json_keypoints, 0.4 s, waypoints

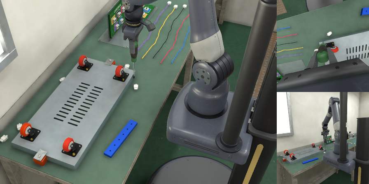R 413 -131 148, 0 0 -100, -6 100 0, 31. Base. Camera -57 944 1049, 27 -66 -70, -92 -39 0
{"arm": {"points": [413.2, -131.0, 267.9, 414.6, -155.9, 147.8, 411.5, -105.2, 148.1]}, "base": [0.0, 0.0, 0.000]}

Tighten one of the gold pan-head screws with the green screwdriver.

{"arm": {"points": [414.3, -130.4, 305.5, 428.2, -145.1, 185.5, 400.0, -115.0, 185.6]}}
